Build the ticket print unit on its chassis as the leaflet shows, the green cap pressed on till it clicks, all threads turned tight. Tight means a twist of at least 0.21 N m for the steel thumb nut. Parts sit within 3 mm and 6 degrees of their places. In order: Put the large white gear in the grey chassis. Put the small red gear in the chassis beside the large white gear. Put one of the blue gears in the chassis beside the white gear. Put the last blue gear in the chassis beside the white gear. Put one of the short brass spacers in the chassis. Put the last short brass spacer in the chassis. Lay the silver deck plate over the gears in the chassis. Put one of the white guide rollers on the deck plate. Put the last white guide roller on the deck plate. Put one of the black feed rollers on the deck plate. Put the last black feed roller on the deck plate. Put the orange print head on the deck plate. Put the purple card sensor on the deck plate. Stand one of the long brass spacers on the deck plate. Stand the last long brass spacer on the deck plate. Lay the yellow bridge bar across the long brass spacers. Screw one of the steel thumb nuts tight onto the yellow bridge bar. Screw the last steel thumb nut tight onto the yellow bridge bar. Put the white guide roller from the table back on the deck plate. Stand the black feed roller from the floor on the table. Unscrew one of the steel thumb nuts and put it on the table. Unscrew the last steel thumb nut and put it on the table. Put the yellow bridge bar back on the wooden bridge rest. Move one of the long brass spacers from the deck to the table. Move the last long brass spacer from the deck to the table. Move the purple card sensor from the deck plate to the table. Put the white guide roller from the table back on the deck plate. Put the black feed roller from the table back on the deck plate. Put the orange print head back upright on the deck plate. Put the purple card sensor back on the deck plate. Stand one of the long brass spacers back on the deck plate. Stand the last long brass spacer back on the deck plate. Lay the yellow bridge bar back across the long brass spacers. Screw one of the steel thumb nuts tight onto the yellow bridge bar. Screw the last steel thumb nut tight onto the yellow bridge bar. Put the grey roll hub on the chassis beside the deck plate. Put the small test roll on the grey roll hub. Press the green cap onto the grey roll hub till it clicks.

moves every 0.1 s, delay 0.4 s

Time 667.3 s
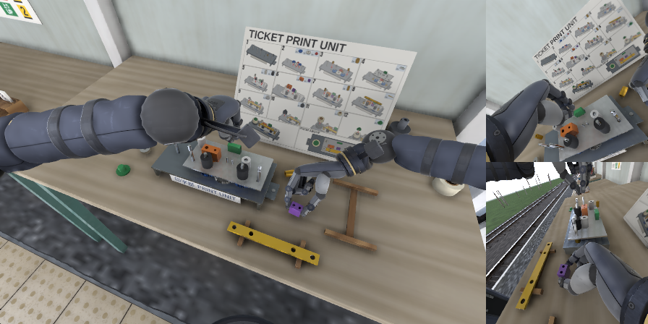C550 R530621318460564434414500551011t515529624i515564625m507545563r490542556l478542551e619563284 L493591345509597523465524410000t515458624i523449625m506450625r490459561l479459555e397563303 E500550

R499505498
R498509498
R498510499501500500500
R499508499
R499506499
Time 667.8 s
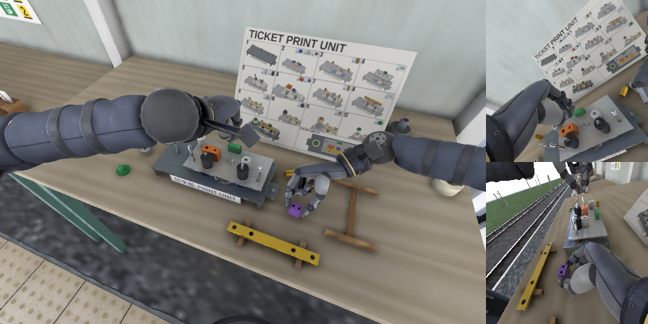C550 R530622318460564434414500552011t515529624i515564625m507545563r490542556l478542551e619563283 L493590345509597523465524410000t515458624i523449625m506450625r490459561l479459555e397563303 E500550

R499505499
R499504499
R499502498
hold
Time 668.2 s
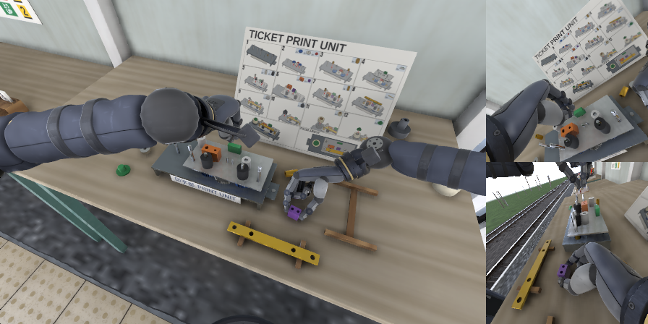C550 R530625318460564434414499551011t515529624i515564625m507545563r490542556l478542551e619565284 L493590345509597523465524410000t515458624i523449625m506450625r490459561l479459555e397563303 E500550

hold
Rt501514496i502486496
Rt501505499i501495499
Rt500499500i500501500
Rt500498500i500502500
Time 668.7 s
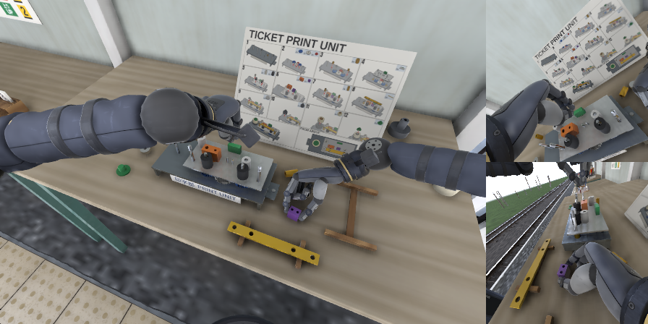C550 R530626318460564434414499552011t515529624i515564625m507545563r490542556l478542551e619566284 L493590345509597523465524410000t515458624i523449625m506450625r490459561l479459555e397563303 E500550

Rt500497500i500503500
Rt500496500i500504500
Rt500494500i500507500m500499505r500500503l501498503
Rm500499506r500499504l500499503
Rm500500506r500498507l500499504
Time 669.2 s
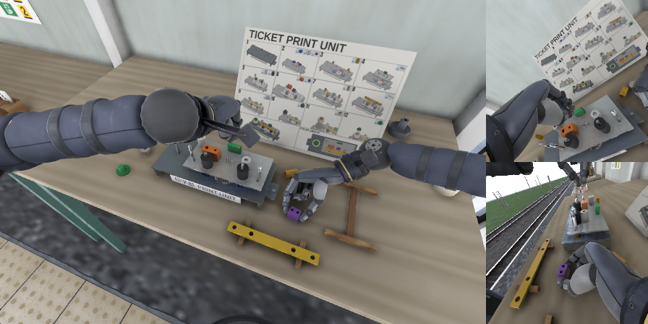C550 R530626318460564434414499552014t516526624i515566626m507545563r490542556l478542551e619566284 L493590345509597523465524410000t515458624i523449625m506450625r490459561l479459555e397563303 E500550

Rm500500506r500500504l500499502
Rm500500505r500500504l500500502
Rr500500502l501498503
Rm500500502r500500502
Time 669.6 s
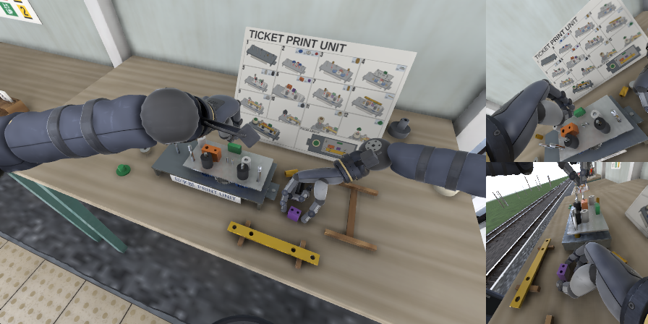C550 R530627318460564434414499552023t515521624i515573626m507544568r490542559l478541554e619566284 L493590345509597523465524410000t515458624i523449625m506450625r490459561l479459555e397563303 E500550

Rr500500502l501499503
hold
Rr500499501
hold
R499499499
